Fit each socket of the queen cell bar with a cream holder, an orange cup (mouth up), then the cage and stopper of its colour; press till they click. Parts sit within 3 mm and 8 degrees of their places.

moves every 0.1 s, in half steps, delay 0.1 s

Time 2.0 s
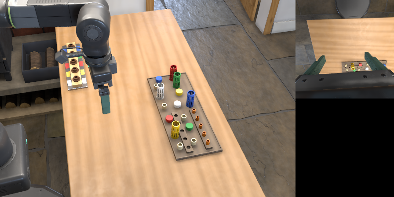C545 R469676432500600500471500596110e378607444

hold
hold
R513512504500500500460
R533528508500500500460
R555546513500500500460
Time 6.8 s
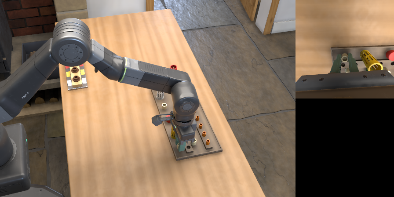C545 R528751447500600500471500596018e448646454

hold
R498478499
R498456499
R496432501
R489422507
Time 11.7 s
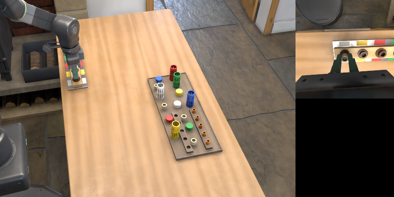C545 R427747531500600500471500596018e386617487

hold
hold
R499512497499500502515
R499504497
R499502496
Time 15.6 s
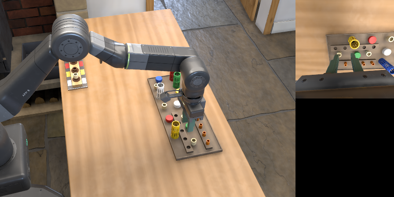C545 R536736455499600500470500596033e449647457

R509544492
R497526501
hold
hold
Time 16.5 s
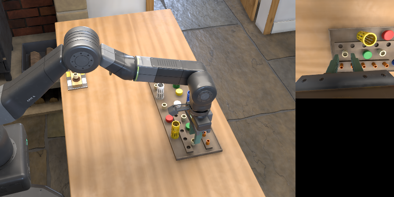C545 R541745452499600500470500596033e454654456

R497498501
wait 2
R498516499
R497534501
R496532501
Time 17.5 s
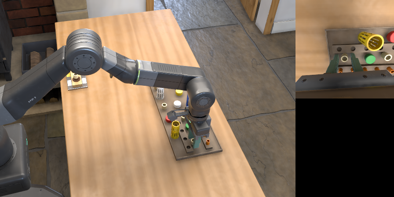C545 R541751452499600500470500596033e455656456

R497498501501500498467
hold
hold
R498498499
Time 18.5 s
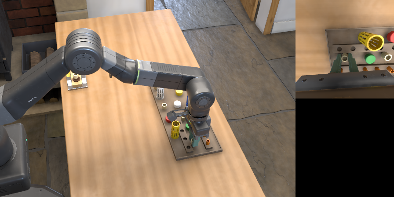C545 R541751452500600500470500596018e455656456

R490432505
R479418514
R454422534
R432440552
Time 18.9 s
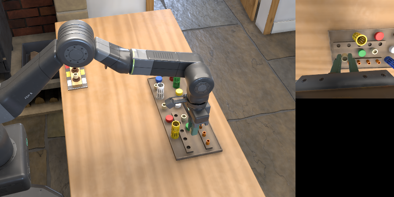C545 R538736454501600500471500596018e450649456

R418458562
R415474566
R412484567499500502500
R410490566
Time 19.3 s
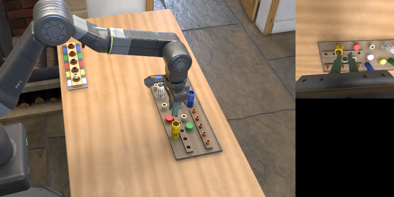C545 R520728468501600500470500596018e436635461

R410496566
R410500566
R410504566
R410506566
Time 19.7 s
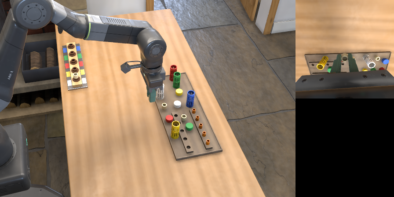C545 R501727484500600500471500596018e422626467

R412508567
R412508567
R413510565
R411510565
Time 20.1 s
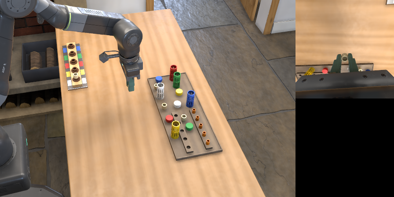C545 R482730499500600499471501596018e411620471

R412512567
R412512567
R413512565
R411512565
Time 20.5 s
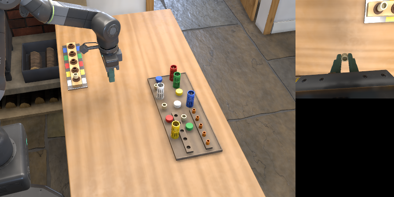C545 R463732514500600499471501596018e401618476

R411514565
R413514565
R413514565
R413514563
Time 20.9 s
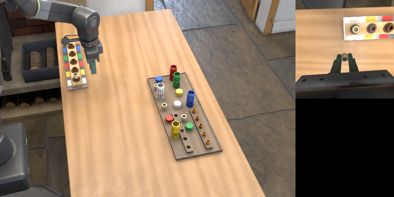C545 R444736529500600499471501596018e392617481

R418516561
R427516555
R443516543
R460514529
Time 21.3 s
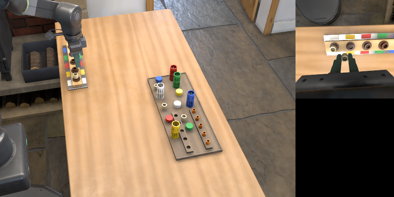C545 R427740542500600499471501596018e386618488

R479508512
hold
hold
hold
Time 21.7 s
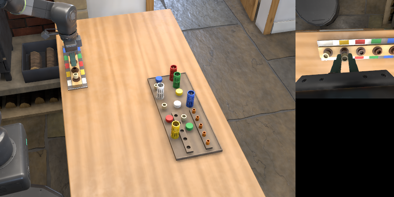C545 R423741545500600500471500596018e384619491

hold
hold
R501500496
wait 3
R501508498
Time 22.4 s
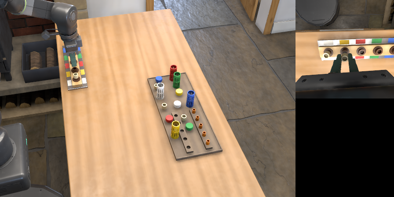C545 R423741545500600500471500596018e384619491

R501518498
R501518498
R499514497
R499512496
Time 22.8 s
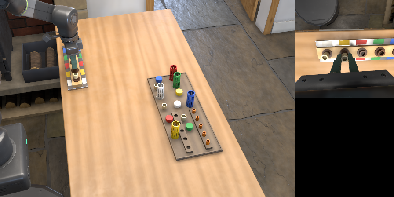C545 R423745545500600500470500596018e385620493

R499518496
R499524497
R501530496
R501524496
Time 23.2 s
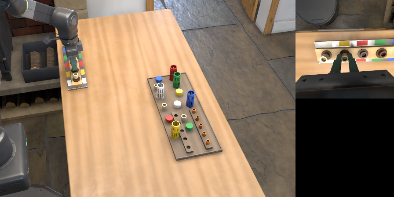C545 R423747545500600500470500596018e385621494

hold
hold
R499512497500500500514
R499504497
R501502496
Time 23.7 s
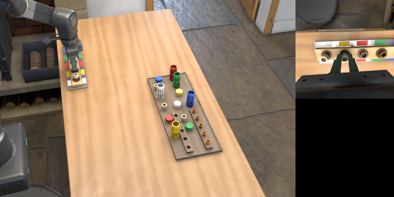C545 R423747545500600500470500595019e385621494

R501500498
hold
hold
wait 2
R501476496
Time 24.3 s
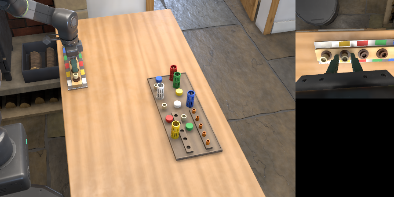C545 R423747545500600500470500595032e385621494

R509456492
R534448479
R563452465
R586462453
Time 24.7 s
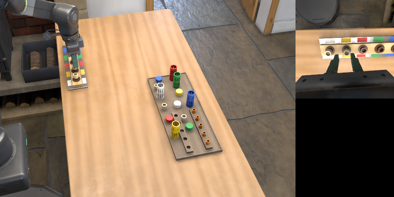C545 R427740543500600500470500595032e385618489

R594474447
R596482446
R598486447
R598490447498500499500
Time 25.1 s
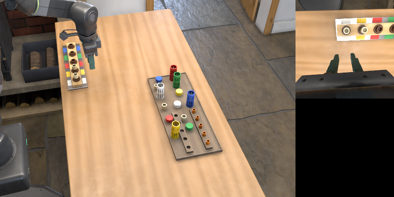C545 R446733532500600501470499595032e392617483

R596492446
R596494446
R598496447
R599496445
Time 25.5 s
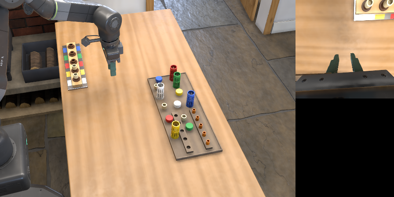C545 R468732521499600500470500595032e403620481

R597498444
R596500446
R596502448
R596508446
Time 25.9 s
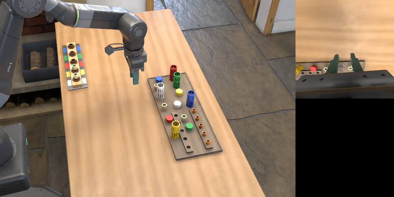C545 R490731508499600500470500595032e416626478

R594514447
R586528453
R571540459
R543548476
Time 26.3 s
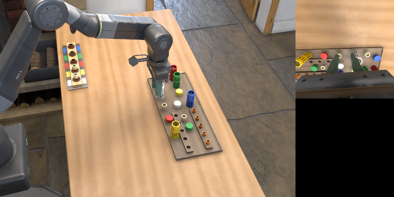C545 R510735497499600500470500595032e431635476

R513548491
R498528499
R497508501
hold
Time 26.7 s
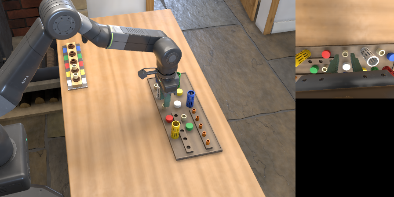C545 R516745494500600500470500595032e437641476

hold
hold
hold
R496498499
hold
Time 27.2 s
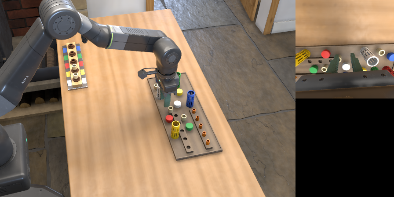C545 R516745494500600500470500596032e437641476

hold
hold
R501498496500494500500
R506498494500486500500
R511498491500478500500
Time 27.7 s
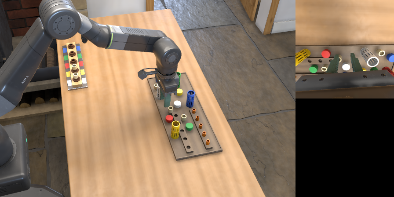C545 R516745494500600500467500594032e437641476

R514498490500472500500
R516500488500470500500
R517500486500470500500
R514498490500474500500
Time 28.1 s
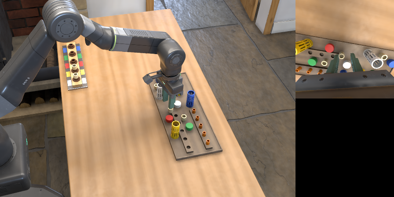C545 R520745491500600500448500585032e439642475

R509498492501482498500
R504498495501490498500
hold
hold
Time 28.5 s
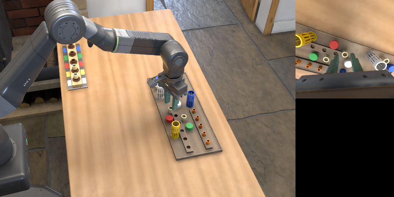C545 R522745490500600500438500579032e441644474

hold
R497518501
R497534501
R498532499
R498518499
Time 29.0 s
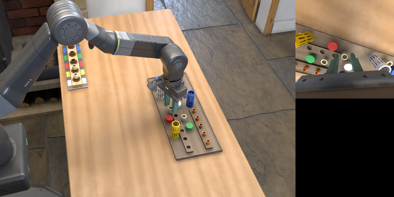C545 R522749490500600500438500579032e442645475

R496506499
hold
hold
R500498500500500500468
hold
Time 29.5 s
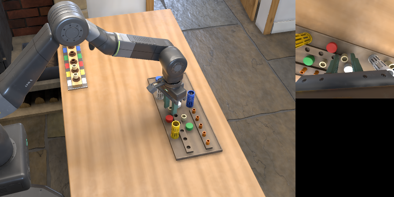C545 R522751490500600500438500579032e442646475

hold
hold
hold
hold
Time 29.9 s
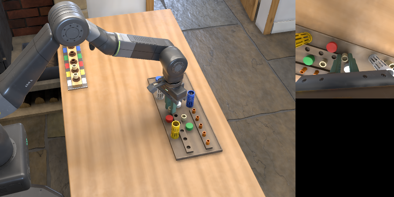C545 R522751490500600500438500579018e442646475

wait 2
R493482502
R485464508
R459462523
R433472540
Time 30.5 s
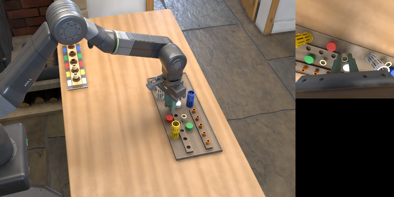C545 R521747491500600500438500579018e440644475

R417478552
R411482556
R409488558
R408490560
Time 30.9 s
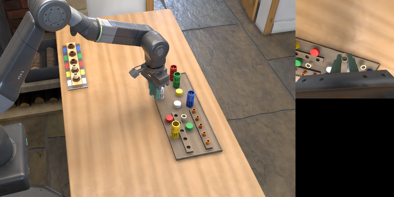C545 R504742502501600500438501579018e429634479

R406490559
R407492557
R407494557
R409494558
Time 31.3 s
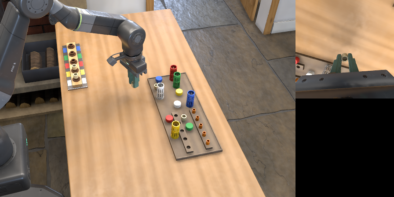C545 R484741515501600500438501579018e416628483

R409494558
R407496557
R407496557
R407496557
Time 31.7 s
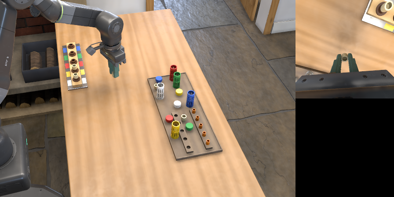C545 R464740529501600499438501579018e404624487

R409496558
R407496557
R409498558
R409498558
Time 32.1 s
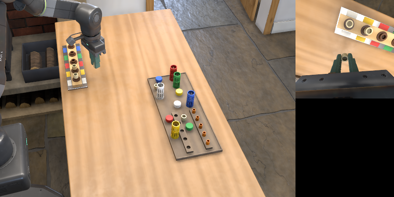C545 R444740542501600499438501579018e394622492

R414500553
R423502547
R438506537
R456508526
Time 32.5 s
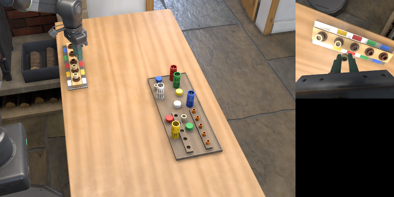C545 R426740555501600499438501579018e385622496

R477506512
hold
hold
hold
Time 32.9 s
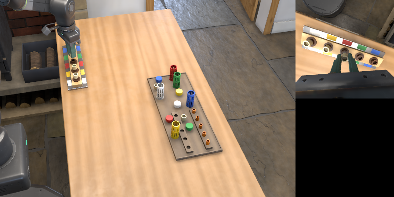C545 R419741559500600500438500579018e383623498

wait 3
R501500496
hold
R501498498
hold
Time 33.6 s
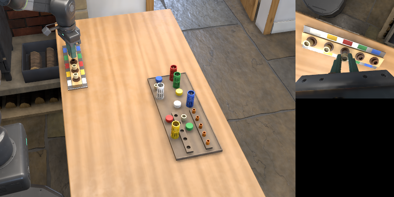C545 R420741559500600500438500579018e383623498

hold
R501508498
R501518498
R499518497
R499514497
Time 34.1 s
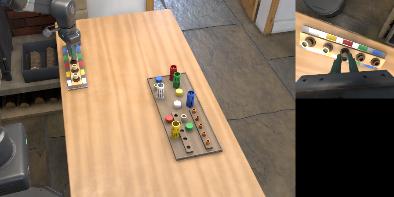C545 R420744559500600500438500579018e383624500

R499512497
R501516498
R499524497
R501528498
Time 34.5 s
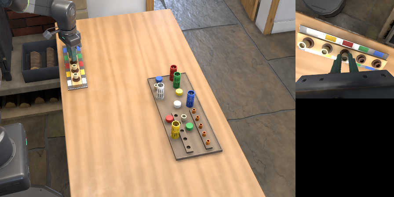C545 R420746559500600500438500579018e384624501

R501522498
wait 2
R501512498500500500515
R501504498
R501502498
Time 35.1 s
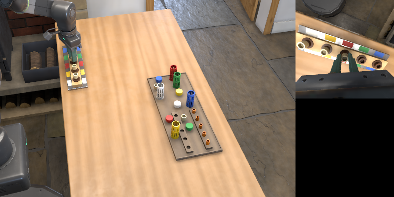C545 R420747559500600500438500579018e384625501

hold
hold
hold
hold
R499498497
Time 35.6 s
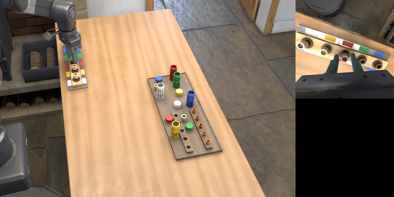C545 R420747559500600500438500579033e384625501

hold
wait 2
R501478498
R506458495500498500500
R528446485500494500500
